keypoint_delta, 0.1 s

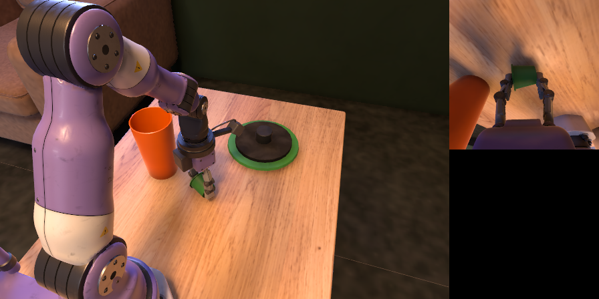R -62 502 398, 0 100 0, 61 0 -79, 40. Camera 529, -2 71 71, 100 3 0

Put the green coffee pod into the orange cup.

R500489500503501496497501504
